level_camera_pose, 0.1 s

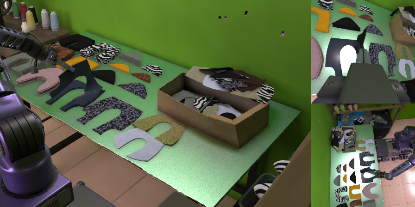R -367 783 1469, 63 68 36, 68 -26 -69, 2. Camera 943, 0 55 84, 100 0 0
R408696617563568536568474431002

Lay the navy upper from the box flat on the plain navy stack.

R404704625556574538573479435000
